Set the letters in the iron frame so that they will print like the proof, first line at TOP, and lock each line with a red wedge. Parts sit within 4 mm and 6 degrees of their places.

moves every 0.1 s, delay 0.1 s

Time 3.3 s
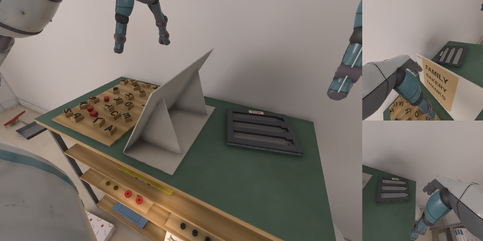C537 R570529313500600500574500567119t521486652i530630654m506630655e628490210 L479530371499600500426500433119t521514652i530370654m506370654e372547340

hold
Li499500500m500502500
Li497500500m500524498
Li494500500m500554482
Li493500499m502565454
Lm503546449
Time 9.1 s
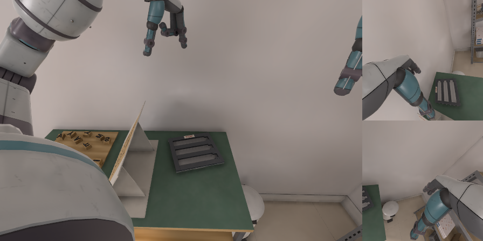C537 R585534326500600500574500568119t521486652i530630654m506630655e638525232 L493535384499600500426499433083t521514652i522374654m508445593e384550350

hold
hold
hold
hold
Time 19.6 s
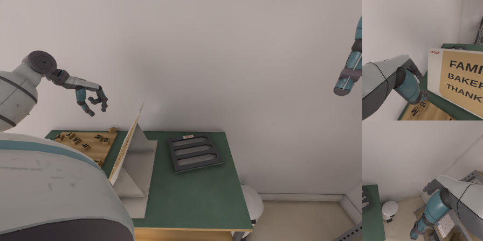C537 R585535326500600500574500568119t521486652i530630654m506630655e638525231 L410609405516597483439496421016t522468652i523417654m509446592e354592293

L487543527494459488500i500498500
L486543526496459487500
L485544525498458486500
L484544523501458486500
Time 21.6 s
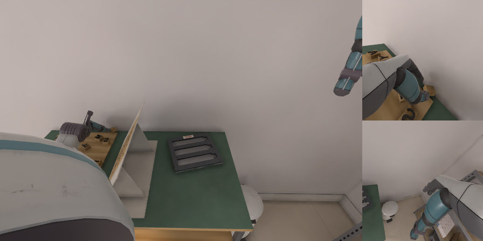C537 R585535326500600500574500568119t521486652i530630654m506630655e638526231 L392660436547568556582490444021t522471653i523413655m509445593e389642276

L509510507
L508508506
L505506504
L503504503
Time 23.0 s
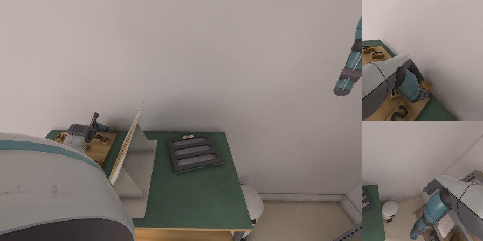C537 R585535326500600500574500568119t521486652i530630654m506630655e638526231 L395665439547568556582490444013t522465653i523418655m509445593e393645279

Lt502482494i503517495m500500496
Lt502482495i503518495m500500496
Li502517495m500500496
Lm500500496
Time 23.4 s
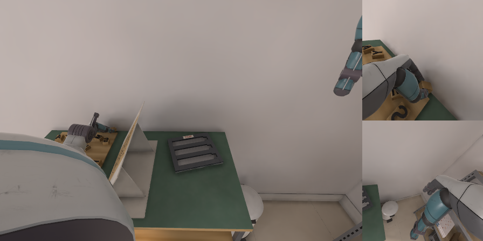C537 R585535326500600500574500568119t521486652i530630654m506630655e638526231 L395665439547568556582490444011t521464653i524419654m509446587e393645279

Lt502483495m500500496
Lt502484496i502516496m500500496
L499498499i502515496m500500496
L498495498t502485496m500499497e495498498
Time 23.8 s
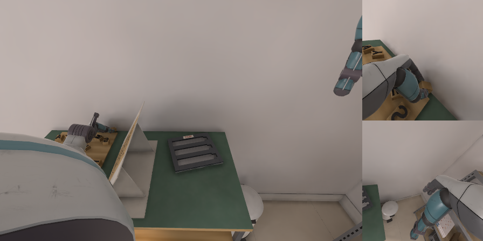C537 R585535326500600500574500568119t521486652i530630654m506630655e638526231 L395665439547568556582490444011t521464653i523419654m509446582e393645279

L495485496i502514496e491495497
L491472493t502486497i502513497m500499499e486491496
L489466493499503502500e478483499
L491471494495509505500
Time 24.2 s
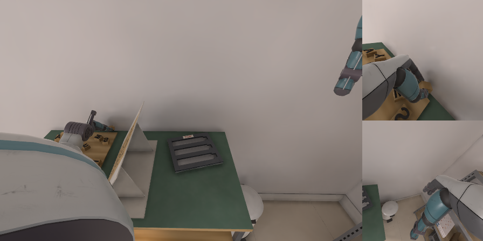C537 R585534326500600500574500568119t521486652i530630654m506630655e638525231 L393659437547568556582490444012t521464653i523419654m509445579e390642278

L492475496492516510500t502487497i502512497
L492473495489523514500t501489497i501511497
L493474489488528518500t501490497i501510497
L496478481489529520500i501509498
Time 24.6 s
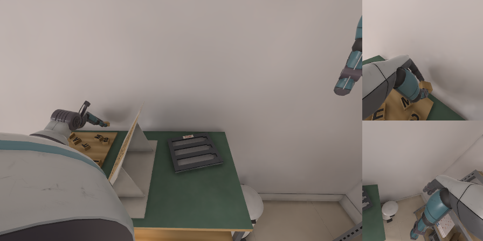C537 R585534326500600500574500568119t521486652i530630654m506630655e638525231 L390648434547579540571493430012t522464653i523419655m509445579e374628280

L498486474491529521500
L501492471493529521500t502487497i502511497
L503498470495530522500i502513497
L504502469497529522500
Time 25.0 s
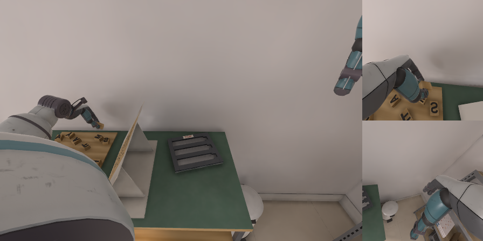C537 R585534326500600500574500568119t521486652i530630654m506630655e638525231 L389643424532594512539499408012t522464653i523418654m509445579e359608281

L504504469500529522500t502486497e482470482
L504505468502529522500
L505506467505529522500t501488497
L505508466507529521500t501489497i501511497
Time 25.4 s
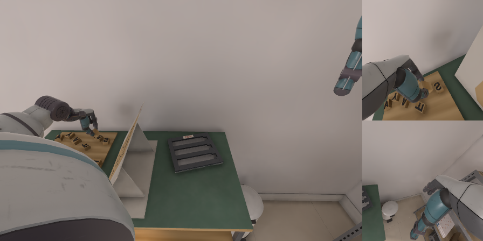C537 R585534326500600500574500568119t521486652i530630654m506630655e638525231 L390644411503600504499504400012t522464653i523419655m509445579e352596274

L504512467509528520500t501490498i501510498
L503516468511528519500t501491498i501509498
L502520474512527517500
L501523483512525514500t501492498i501508498
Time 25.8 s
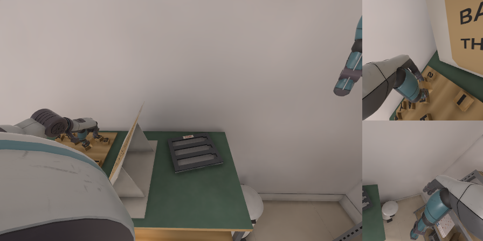C537 R585535326500600500574500568119t521486652i530630654m506630655e638526231 L391649399478596520459509409012t522464653i523418655m509445579e348589260

L500522491510519510500i501507498e495483489
L499517496507513506500e497489495
L500510499504507503500e498493499
Lt501490498i501509498
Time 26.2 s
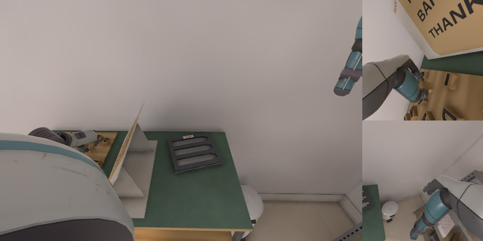C537 R585534326500600500574500568119t521486652i530630654m506630655e638525231 L390656395472587540434512426012t522464653i523418654m509445579e346584253

Lt501489497i502511498
Lt501488497
hold
Lt501490497i501510497
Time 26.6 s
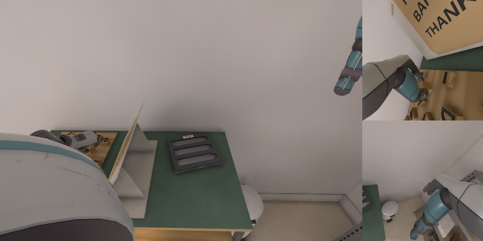C537 R585534326500600500574500568119t521486652i530630654m506630655e638525231 L390657395472586542432513428012t522464653i523418655m509445579e346583253

L502504501498501500500t501491498i501509498e499498505
L503508501496502500500t501492498i501508498e500501508
L503509501t501490498i501509498e501504506
L501507500e503509501
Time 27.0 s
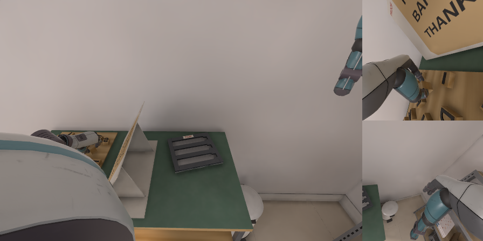C537 R585534326500600500574500568119t521486652i530630654m506630655e638525231 L391659395472587540431511429012t522464653i523419655m509445579e346583254

L500503500e503508499
Lt501493498i501507498e502506498
Lt500498500i500502500
Lt500501500i500499500
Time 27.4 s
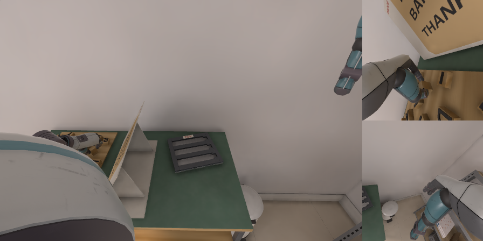C537 R585535326500600500574500568119t521486652i530630654m506630655e638526231 L391660395472588539431510429012t522464653i523418655m509445579e347586254

hold
Lt500501500
Li500499500
Lt501503500i500497500
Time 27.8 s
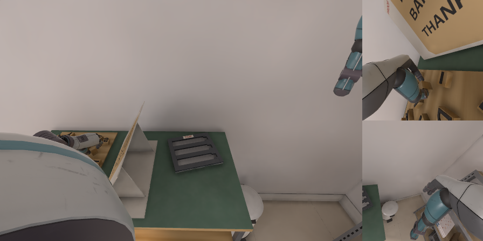C537 R585535326500600500574500568119t521486652i530630654m506630655e638526231 L391661395472588539431510429015t521466653i523417655m509445579e347586254

Lt500507500i499495500m500501504
Lt500505500m500502508
Li500498500m500502509
Lm500500508
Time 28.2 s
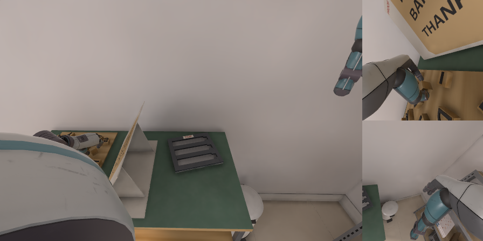C537 R585535326500600500574500568119t521486652i530630654m506630655e638526231 L391661395472588539431510429022t522471653i522412655m509446583e347586254

L499500501497500498500t500504500i500497500m500499506e498494506
L499500502494500495500t500505500i499496500m500500503e496488512
L497500503489500490500m500499502e494481518
L496500504486500486500e497489520
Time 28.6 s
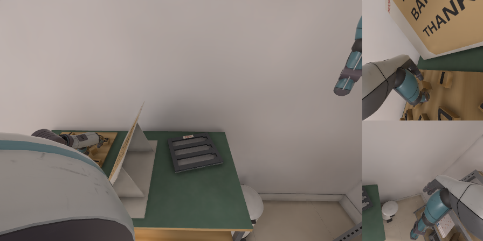C537 R585535326500600500574500568119t521486652i530630654m506630655e638526231 L391661395475590536431509428026t521474653i522409655m509446592e346584256

L494501506481500481500i500499500e505511522
L495500508477501477500e509525526
L494502507474501474500
L494503507473501474500
